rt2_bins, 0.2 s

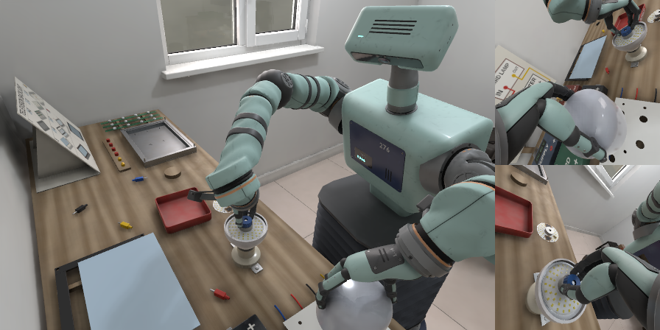R 505 16 124, 0 0 -100, -67 -74 0, 19, tips 19 23 104, 19 55 105, 3 55 105. L 448 299 193, 0 0 -100, -91 41 0, 81, tips 14 13 102, 18 -89 104, 4 -89 106. Base. Camera 696 475 591, -33 -77 -54, -92 39 0

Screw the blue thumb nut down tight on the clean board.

0 128 128 128 128 128 160 177 128 126 128 128 130 128 128 130 128 128 128 128 128 128 128 19 128 128 128 128 128 128 128 128 128 128 128 128
